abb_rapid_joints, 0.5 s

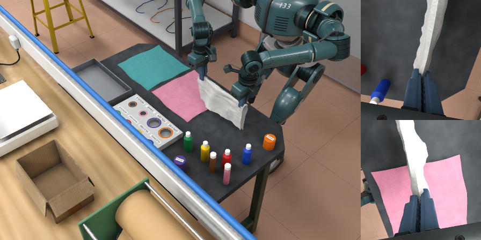R joints 104 3 -99 58 -70 87 -36, 541 21 172, -1 9 -100, 100 0 -1, 2. L joints 115 38 -116 77 -64 83 -58, 543 237 170, -2 -9 -100, -100 1 2, 2. Torso joints 322. Base. Camera 1444 947 1212, -46 -54 -71, -76 65 -1
T_ROB_R: MoveAbsJ [104.5,3.4,-99.5,58.5,-69.8,86.9,-36.0], vmax, fine, tool0;
T_ROB_R: g_MoveTo 2.4;
T_ROB_L: MoveAbsJ [114.6,37.8,-115.9,76.6,-64.1,83.1,-57.6], vmax, fine, tool0;
T_ROB_L: g_MoveTo 2.4;
Set_torso [321.8];
Set_base [0.0,0.0,0.0];

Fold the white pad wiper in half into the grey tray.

T_ROB_R: g_MoveTo 2.3;
T_ROB_L: g_MoveTo 2.2;
Set_base [19.3,-73.1,-0.1];
